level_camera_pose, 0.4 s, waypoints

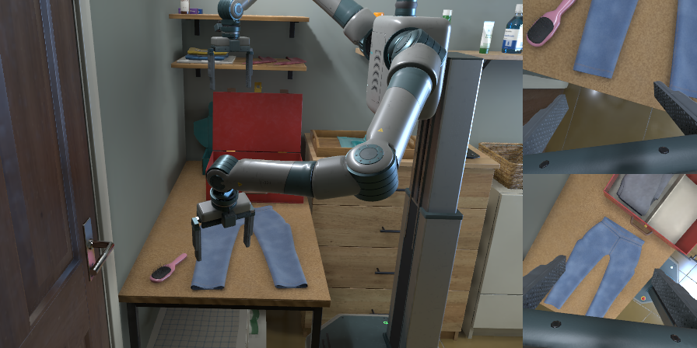R -104 260 1654, 0 100 0, 89 0 45, 128. L -89 610 1092, -5 95 32, 91 -9 41, 128. Base. Camera 1548, 1 34 94, 100 -2 0
R474565663500600500589500545128 L478652523495595532591491541128 B500500500

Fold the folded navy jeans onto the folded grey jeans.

R474565664500600500589500545128 L463660540501600503600499509128
